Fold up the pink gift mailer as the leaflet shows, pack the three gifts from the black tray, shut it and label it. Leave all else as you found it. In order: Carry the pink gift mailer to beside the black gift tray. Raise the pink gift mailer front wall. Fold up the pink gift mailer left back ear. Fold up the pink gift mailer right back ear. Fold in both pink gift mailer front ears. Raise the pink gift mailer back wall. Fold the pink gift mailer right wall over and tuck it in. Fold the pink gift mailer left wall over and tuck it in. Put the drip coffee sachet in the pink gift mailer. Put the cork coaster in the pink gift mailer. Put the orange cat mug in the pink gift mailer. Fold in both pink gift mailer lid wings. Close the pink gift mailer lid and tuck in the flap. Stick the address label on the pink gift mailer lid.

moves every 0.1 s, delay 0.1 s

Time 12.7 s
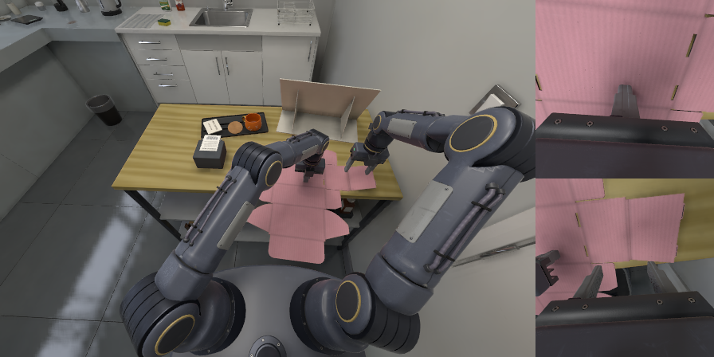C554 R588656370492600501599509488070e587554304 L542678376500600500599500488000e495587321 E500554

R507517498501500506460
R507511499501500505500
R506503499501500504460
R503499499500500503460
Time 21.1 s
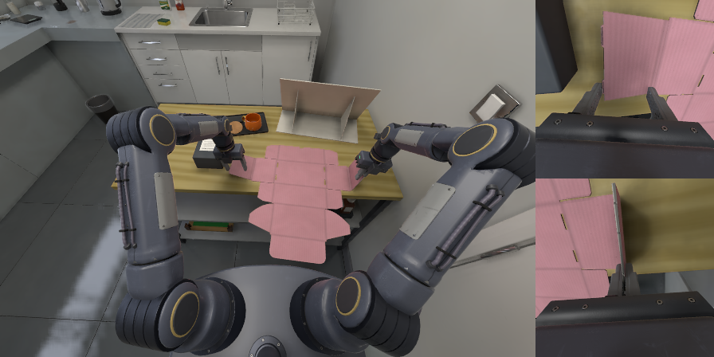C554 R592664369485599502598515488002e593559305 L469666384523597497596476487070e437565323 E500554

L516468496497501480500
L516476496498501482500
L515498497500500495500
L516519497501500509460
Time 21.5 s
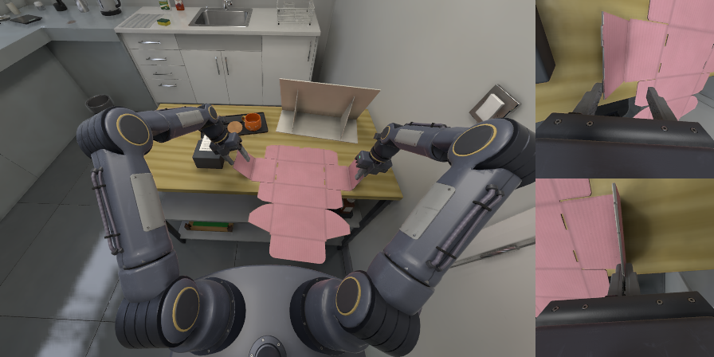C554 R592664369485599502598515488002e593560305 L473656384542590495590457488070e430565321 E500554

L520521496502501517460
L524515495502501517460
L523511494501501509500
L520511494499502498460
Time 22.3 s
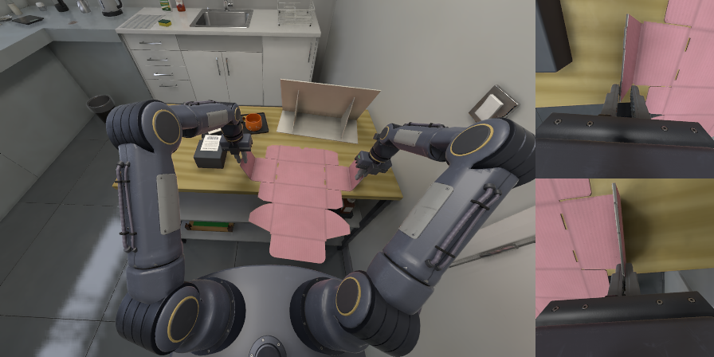C554 R592665370485599502598515487002e593560307 L478659384513599498598487487010e447560321 E500554

L484479506
hold
hold
hold
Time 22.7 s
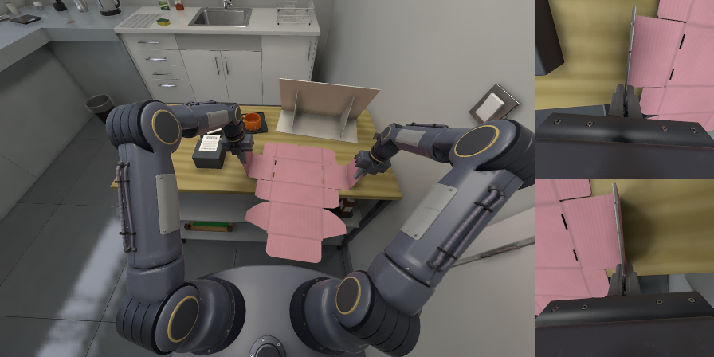C554 R592664369482598502598518487002e594560305 L475657384513599499598487488011e446560320 E500554

hold
hold
L507494498500500495500
L514490498499501489500
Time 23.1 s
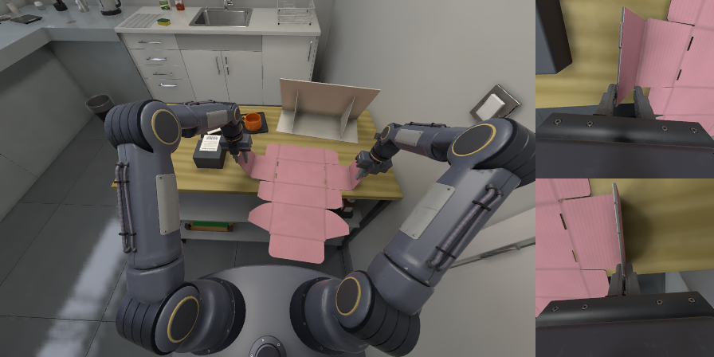C554 R592665369485599502598515487002e593560305 L476656384514599499598486488028e446559319 E500554

L515493497498501489500
L514501497498500491500
L510513498499500494500
L504521498500500498472
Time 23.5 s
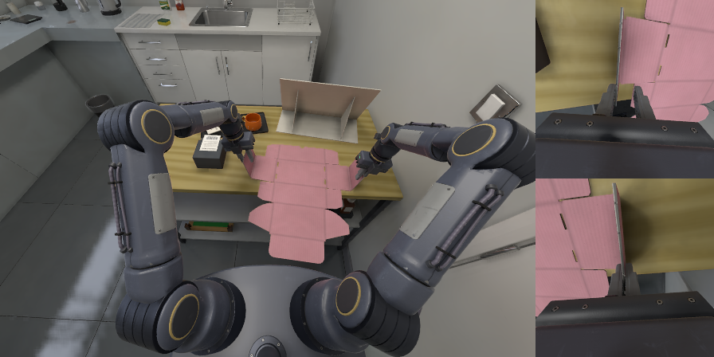C554 R593665369485599502598515487002e593560305 L481655384526597497596474488028e443560320 E500554

L499517499501500503500
L495507499501500506500
L494501500501500508500
L493501500501500508500
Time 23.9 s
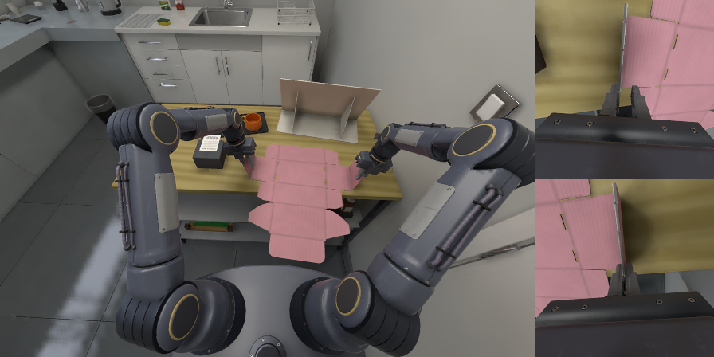C554 R593665369485599502598515487002e593559305 L480661384521598498597479487013e444563322 E500554

hold
L497500500501500502500
hold
hold
R502495499 L495493500
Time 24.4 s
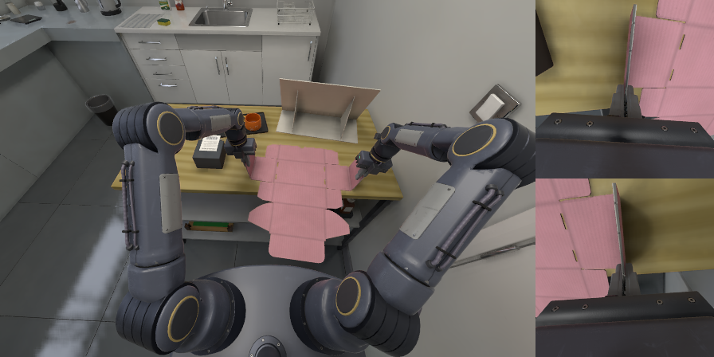C554 R592665369485599502598515487002e593560305 L480661384516599499598484487002e447562322 E500554

R503489499 L494486501
R504477499 L494476501
R504468500 L493468501
R500459500 L490459502
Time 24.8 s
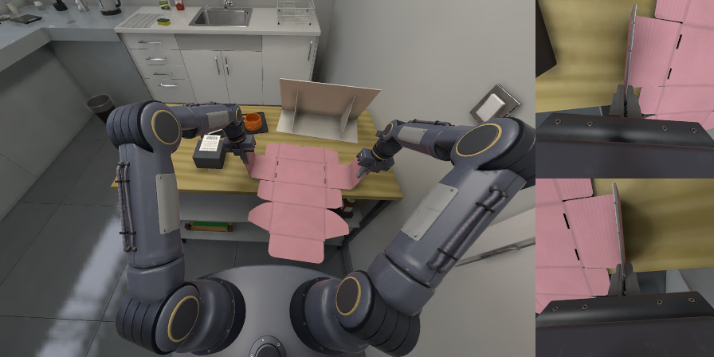C554 R593658369484599502598516487002e592556302 L480654384518598498598482487002e446558319 E500554

R496454501 L487455503
R495454501 L486456503
R495457501 L486458502
R497467500 L488467502
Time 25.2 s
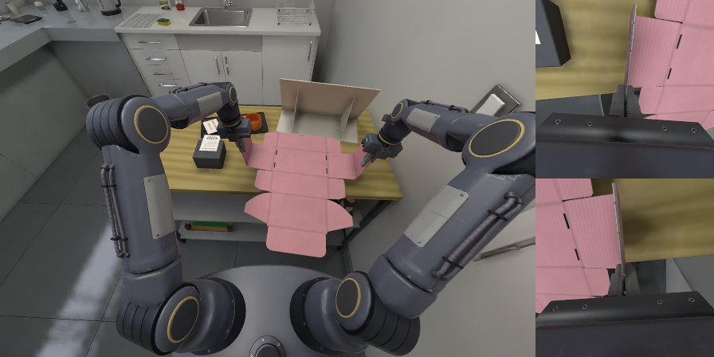C554 R590642370484599502598516487002e590551298 L477638385518598499598482487002e444554315 E500554

R499477499 L490478501
R502488499 L492489501
L494495500
hold
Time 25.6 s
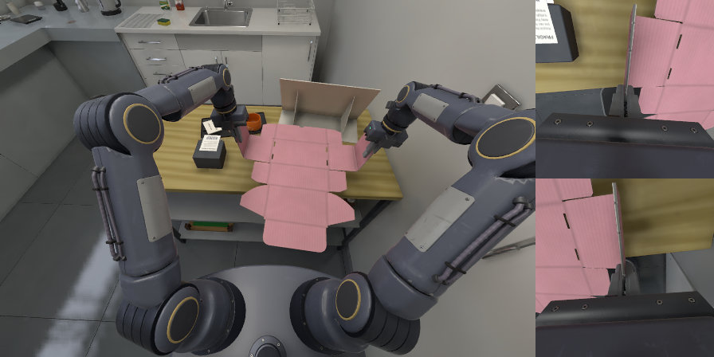C554 R588632370483599502598517487002e588548296 L475628385518598498598482487002e443552313 E500554

hold
B500501501
B501504501
B502509500
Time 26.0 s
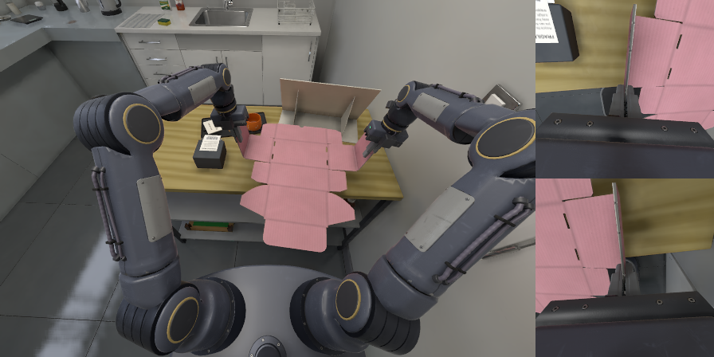C554 R588633370483599502598517487002e587548296 L475628385517598498598482487002e443552313 E500554

R502498499 B502514499
B503519499
B504523499
B505528499
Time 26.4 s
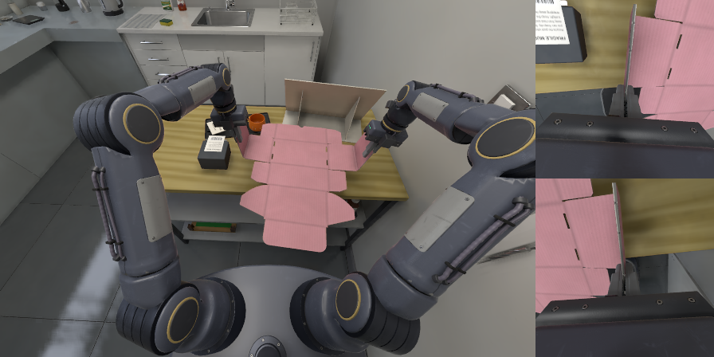C554 R588632370484599502598517487002e587548296 L475628385517598498598483487002e443552313 E500554

B506532500
B507536499
B507540499
B507545499
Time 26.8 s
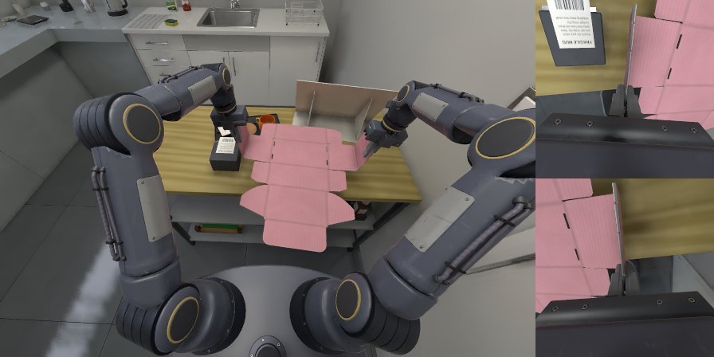C554 R588632370483599502598517487002e589548295 L475628385517598498598483487002e445552312 E500554

B508547499
B509552498
B510554498
B511558499
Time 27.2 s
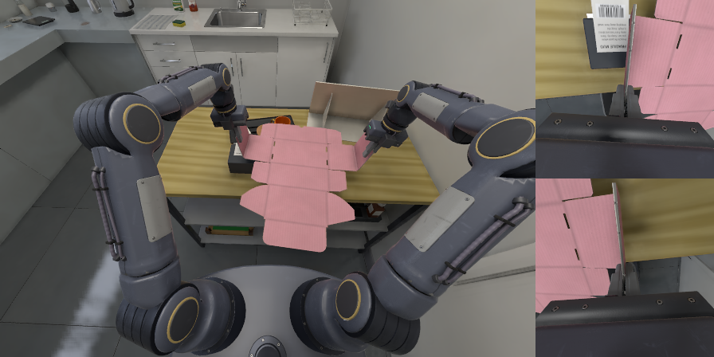C554 R588632370484599502598517487002e590548295 L475628385517598498598482487002e446552312 E500554

B511561499
B511564498
B512566498
B512568498
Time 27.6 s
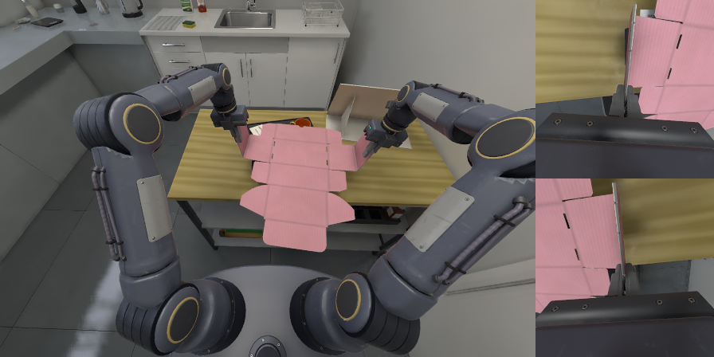C554 R588632370483599502598517487002e591548295 L475628385517598498598483487002e447552312 E500554

B512568499
B513572498
B513573498
B513573498
